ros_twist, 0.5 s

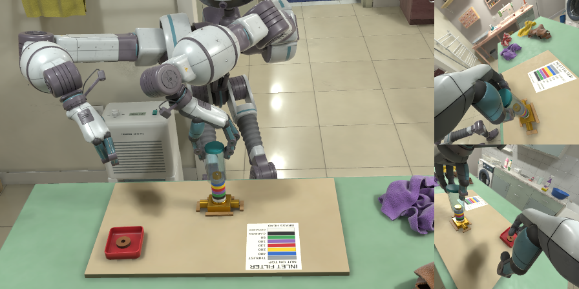R 734 -469 201, -3 23 -97, 98 18 1, 30, tips 24 24 133, 25 93 135, 8 54 93. L 806 -196 208, 0 0 -100, -8 -100 0, 46, tips 22 -26 153, 34 -92 154, 9 -93 154. Camera 2145 -396 1103, -83 13 -54, 20 98 -8

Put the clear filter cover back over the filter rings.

right_twist: {linear: {x: 0.000, y: 0.000, z: 0.000}, angular: {x: 0.00, y: 0.00, z: 0.00}}
right_gripper: {position: 0.030}
right_thumb: {thumb_x: 0.000, thumb_y: 0.000, thumb_z: 0.000}
right_index: {index_x: 0.000, index_y: 0.000, index_z: 0.000}
right_middle: {middle_x: 0.000, middle_y: 0.000, middle_z: 0.000}
left_twist: {linear: {x: -0.001, y: -0.001, z: -0.101}, angular: {x: 0.00, y: 0.00, z: 0.00}}
left_gripper: {position: 0.031}
left_thumb: {thumb_x: 0.000, thumb_y: 0.000, thumb_z: 0.000}
left_index: {index_x: 0.000, index_y: 0.000, index_z: 0.000}
left_middle: {middle_x: 0.000, middle_y: 0.000, middle_z: 0.000}
